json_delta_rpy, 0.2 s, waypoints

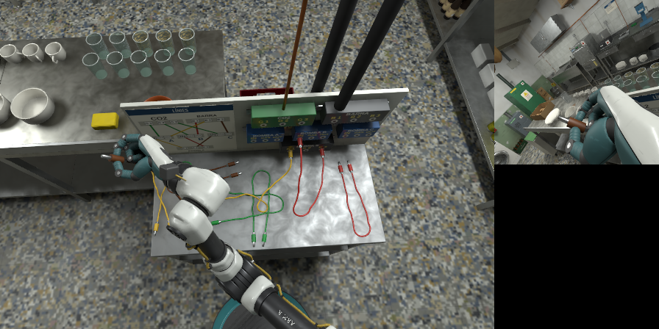R 646 -117 1410, 57 79 -24, 81 -58 3, 2, tips 19 34 106, 18 58 108, 6 45 63, -10 43 56, -22 42 51. Base. Camera 276 -160 2003, 26 -24 -93, -69 -72 -1

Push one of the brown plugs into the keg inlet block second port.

{"arm": {"position": {"x": 14.7, "y": 11.9, "z": 53.8}, "rotation": {"roll": 1.7, "pitch": -1.1, "yaw": 0.3}, "grip": 0.00, "thumb": {"thumb_x": 2.2, "thumb_y": 21.5, "thumb_z": -13.8}, "index": {"index_x": 5.3, "index_y": -22.2, "index_z": -15.4}, "middle": {"middle_x": 0.0, "middle_y": 0.0, "middle_z": -0.1}, "ring": {"ring_x": -0.1, "ring_y": 0.1, "ring_z": -0.4}, "little": {"little_x": 0.7, "little_y": -0.8, "little_z": 0.8}}, "base": {"forward": 0.0, "left": -0.1, "turn_left": 0.0}}
